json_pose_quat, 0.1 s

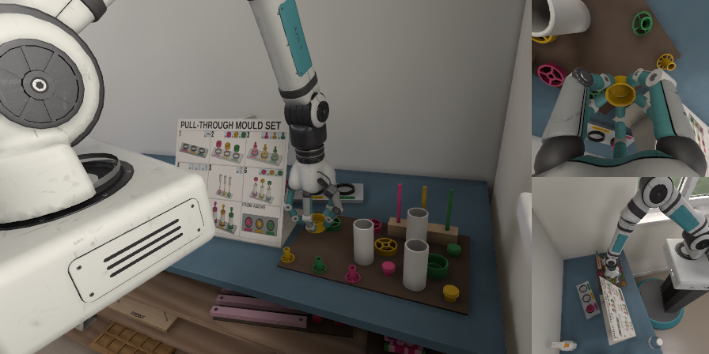R 511 37 68, 0 0 -100, -7 100 0, 42, tips 0 -28 146, 26 -9 146, 17 23 146, -18 24 146, -27 -9 146. Base. Camera -2 -375 495, 61 67 -42, 68 -72 -13
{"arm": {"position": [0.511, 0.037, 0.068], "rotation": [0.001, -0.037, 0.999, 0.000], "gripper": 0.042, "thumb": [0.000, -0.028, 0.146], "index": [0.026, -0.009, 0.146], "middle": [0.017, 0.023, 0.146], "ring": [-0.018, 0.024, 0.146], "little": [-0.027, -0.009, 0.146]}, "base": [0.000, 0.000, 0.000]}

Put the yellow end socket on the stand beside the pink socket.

{"arm": {"position": [0.555, 0.023, 0.080], "rotation": [0.000, -0.037, 0.999, -0.001], "gripper": 0.027, "thumb": [0.000, -0.020, 0.143], "index": [0.016, -0.005, 0.141], "middle": [0.011, 0.015, 0.142], "ring": [-0.011, 0.015, 0.142], "little": [-0.016, -0.006, 0.142]}}
